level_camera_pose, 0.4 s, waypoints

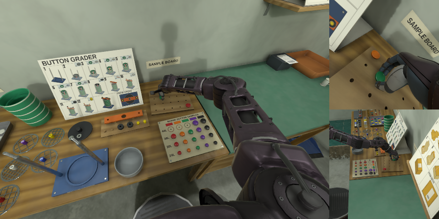R -17 558 551, 0 100 1, -23 -1 97, 23, tips 13 20 104, 20 56 105, 5 55 105, -9 33 54, -18 33 49. Base. Head -20 51. Camera 583, 0 78 63, 100 0 0
R496640388500600501477499597023t500500500i500500500m500500500r500500500l500500500 B500500500 E500500

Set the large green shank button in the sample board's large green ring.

R498634384500600500473500596008t501508498i499496499m500497499r500500497l501500498 E501500
